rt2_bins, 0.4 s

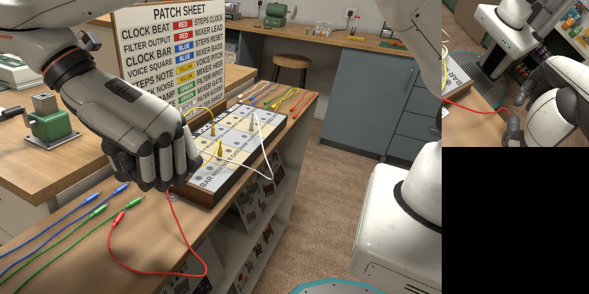R 490 300 121, -8 -2 -100, -95 -31 8, 7, tips 25 46 154, 25 87 157, 9 62 105, -14 57 94, -30 56 84. Base. Camera 234 579 421, 40 -76 -51, -87 -50 6

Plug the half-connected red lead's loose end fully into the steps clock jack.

0 168 151 112 90 99 161 241 128 128 128 128 128 128 128 128 128 128 128 128 128 128 128 128 128 128
